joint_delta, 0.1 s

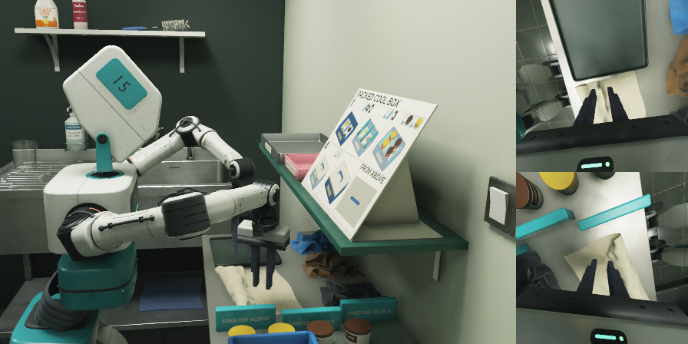R joints 115 38 -111 95 -68 79 -9, 485 -165 76, 1 10 -100, -88 48 4, 25. L joints 122 17 -118 92 -59 75 -28, 457 64 78, 0 2 -100, 100 -3 0, 27. Torso joints 252. Base. Camera 280 -1344 673, 15 96 -24, 99 -15 1

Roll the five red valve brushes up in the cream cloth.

R505492494496491503418503 L494494504488490510450500 T501
